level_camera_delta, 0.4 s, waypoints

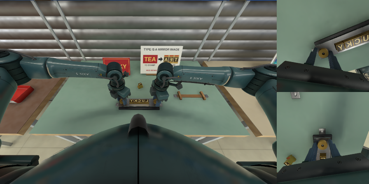R 103 443 295, -2 100 0, 19 0 -98, 37. L -95 443 298, 1 100 0, 80 -1 -59, 37. Base. Head 0 51. Camera 488, 0 77 63, 100 0 0

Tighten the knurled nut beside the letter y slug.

R500499501502398500500 L501500500500397500500 B500500500 E499499
